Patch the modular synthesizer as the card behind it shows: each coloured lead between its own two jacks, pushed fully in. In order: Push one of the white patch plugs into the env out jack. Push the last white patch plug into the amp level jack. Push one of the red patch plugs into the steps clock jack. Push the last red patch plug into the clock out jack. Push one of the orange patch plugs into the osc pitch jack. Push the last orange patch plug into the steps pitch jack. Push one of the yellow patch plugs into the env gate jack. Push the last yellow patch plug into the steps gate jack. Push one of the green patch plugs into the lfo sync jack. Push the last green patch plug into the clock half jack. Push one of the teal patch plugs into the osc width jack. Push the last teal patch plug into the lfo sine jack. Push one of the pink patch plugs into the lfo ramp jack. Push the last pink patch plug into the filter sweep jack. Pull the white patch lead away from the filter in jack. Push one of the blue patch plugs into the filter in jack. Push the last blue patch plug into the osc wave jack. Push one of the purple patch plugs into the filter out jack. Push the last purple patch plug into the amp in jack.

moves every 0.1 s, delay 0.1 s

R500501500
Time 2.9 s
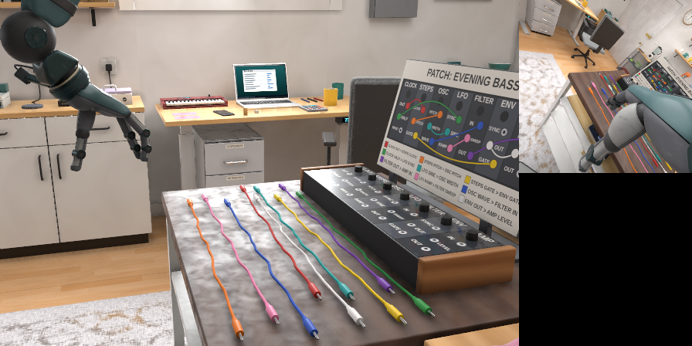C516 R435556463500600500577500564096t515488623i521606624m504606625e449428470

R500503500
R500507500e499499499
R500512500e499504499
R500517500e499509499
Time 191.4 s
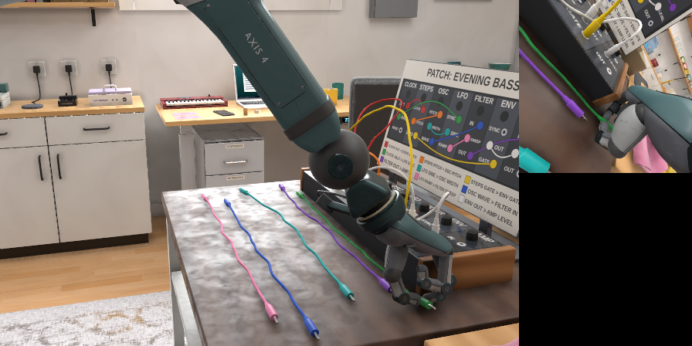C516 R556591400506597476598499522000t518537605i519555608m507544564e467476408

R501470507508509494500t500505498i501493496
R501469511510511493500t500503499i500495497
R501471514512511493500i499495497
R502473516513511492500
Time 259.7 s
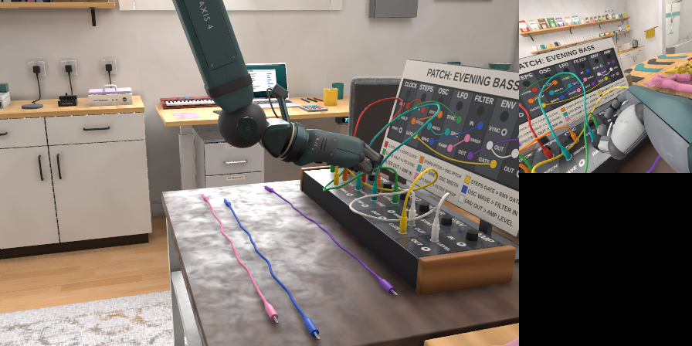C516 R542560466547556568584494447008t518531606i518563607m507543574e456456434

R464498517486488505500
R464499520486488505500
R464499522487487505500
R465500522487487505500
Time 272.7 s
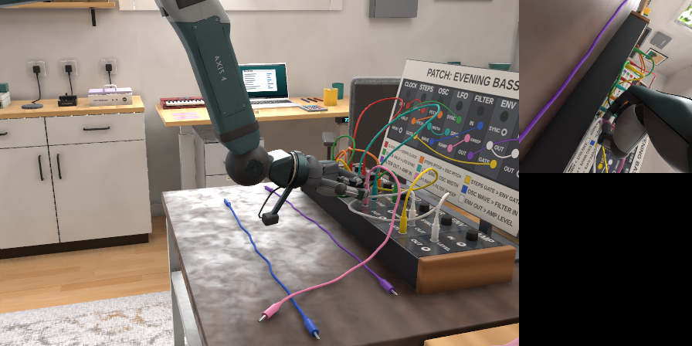C516 R551575467591528470532499595000t513538606i519555609m507545563e462477444

R500506500t507519488i504481486m500500501
R500502500t506510494i502490493m500499505
R501501500t505500499i500502498m500498508
R501500500t504496500i500506499m500499506
R501498500t503496501i499507500m500500504
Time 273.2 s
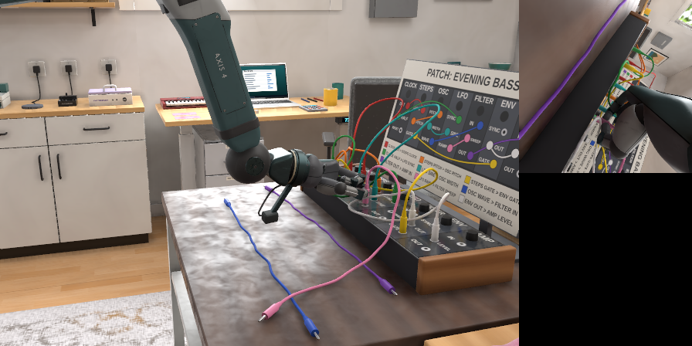C516 R550574467591529469532500595000t515536606i519555608m507543567e462476444

R501494501t502496501i499506500m500500502
R500491501i499502500m499500504
R499491500m499500502
R500495500i500499500m500500502
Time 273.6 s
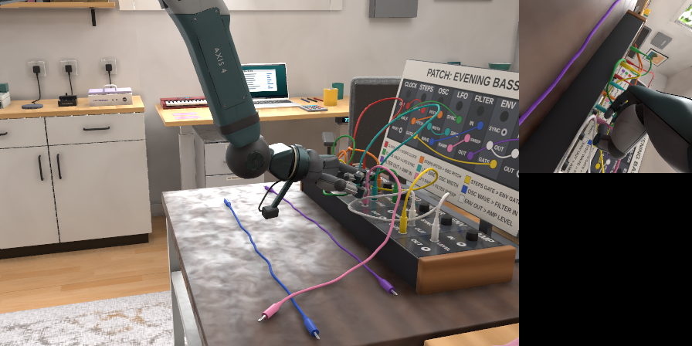C516 R550572468591529470532500595006t518532607i518562607m507543572e461473444

R501498500t499501500m500501502
R500500500
hold
hold
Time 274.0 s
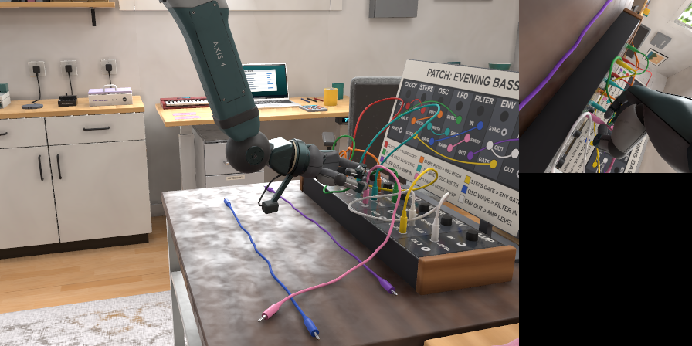C516 R550570468591529470532500595005t518532607i518562608m506544574e461472443

hold
hold
R500501499t500504500i500495500
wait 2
Rt500502500i500495500
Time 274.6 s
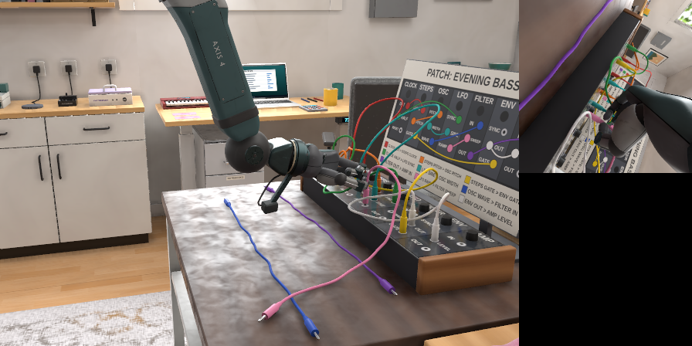C516 R550570467591529470532500595000t517536607i518558608m506544574e461471443

Ri500495500
Rt500502500
Rt500497499i501495499
Rt501503498i501496498m500500499
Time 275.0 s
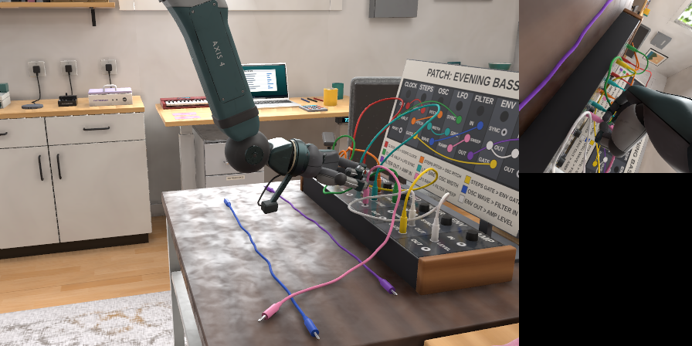C516 R550570467591529470532500595000t517537607i519554608m506544574e461471443

Ri501496498m500500498
hold
Rt501505498i501496498m500500498
R500504500i501495497m500500498
R500506500t501506497i501494497m500500498
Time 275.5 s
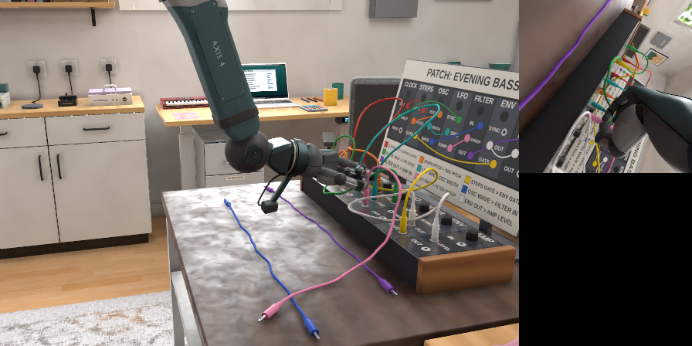C516 R550570467591529470532500595000t518536606i519553608m506544573e461471443

R500508499
R500509499t501508496i501493496m500500498
R500511499
R500513500t501509496i501492495
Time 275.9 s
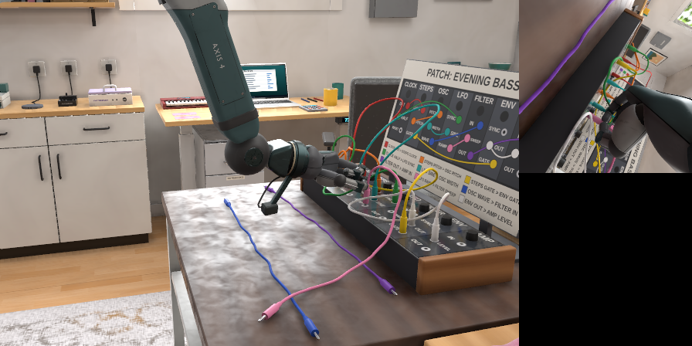C516 R550570467591529470532500595000t517536607i520553608m506544570e461473443

R500515499
R499517499t502510495i501490494m500500499
R499517499
R500517499
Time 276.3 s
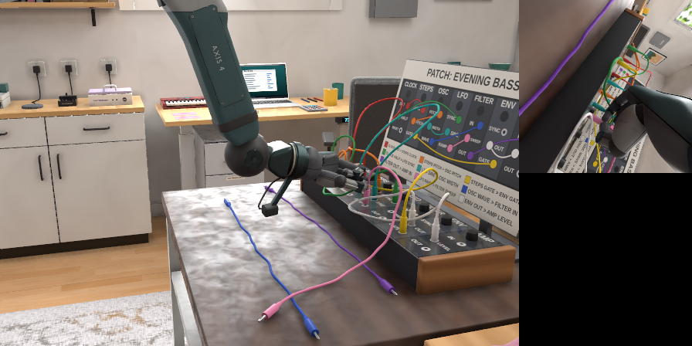C516 R550571467591528470532499595000t517537607i520553608m506544569e461474444

Rt502511494i502489493
hold
Rt502513493i502488492m500500499
hold
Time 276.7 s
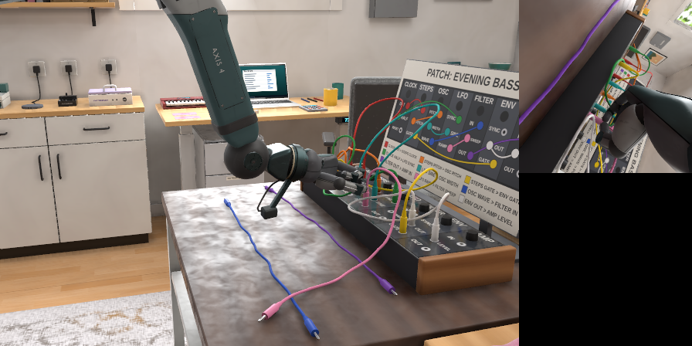C516 R550572467591528470532499595000t516537606i519553608m506544568e462474444

R501512499
R501507500t502509495i501492495m500500501
R501502500t502502498i500501498m500499503
R501500500t501496501i499508500m500500505
Rt501495501i499509500m500500505
